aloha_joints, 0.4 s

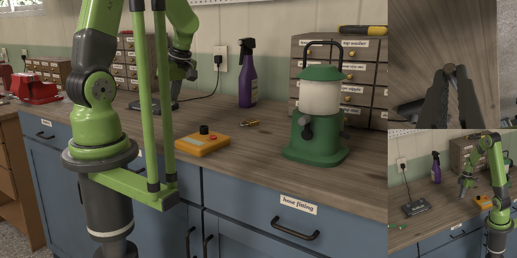R joints 2 16 127 14 50 -122, 292 60 88, -3 31 -95, -100 6 5, 13. Camera -399 -620 339, 72 61 -32, 64 -77 -4
[0.043, 0.271, 2.223, 0.238, 0.873, -2.131, 0.12]

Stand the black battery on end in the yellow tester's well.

[-0.035, 0.243, 2.137, -0.261, 1.007, -1.693, 0.00]
